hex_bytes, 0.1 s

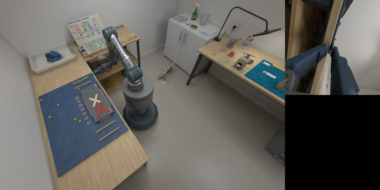R -541 927 938, -72 0 -69, 0 -100 0, 15. Base. Camera 1778, -2 83 56, 100 2 0

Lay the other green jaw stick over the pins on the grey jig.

800800800800800800D55800800800
